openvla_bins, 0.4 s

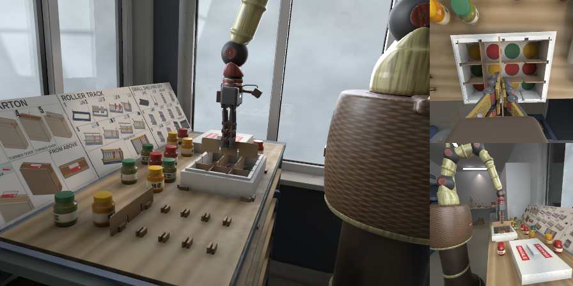R 46 -3 1010, -5 97 24, 29 -22 93, 2. Base. Camera 395, 6 -97 -26

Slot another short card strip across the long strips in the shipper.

128 133 133 128 128 128 1 128 128 128
